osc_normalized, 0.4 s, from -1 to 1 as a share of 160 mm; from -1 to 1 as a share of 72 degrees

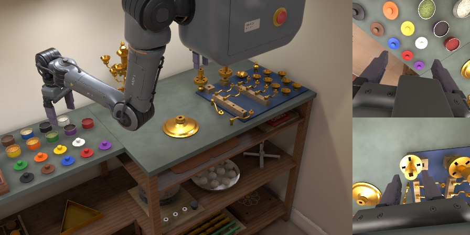R 492 -252 155, -1 0 -100, 12 -99 0, 44. L 459 400 170, 0 0 -100, 57 -82 0, 94. Base. Camera -722 682 898, 70 -45 -56, -56 -82 -3

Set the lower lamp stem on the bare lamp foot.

[0.002, 0.002, -0.086, -0.004, -0.006, 0.000, 0.07, 0.000, 0.000, 0.000, 0.000, 0.000, 0.000, -1.00, 0.000, 0.000, 0.000]
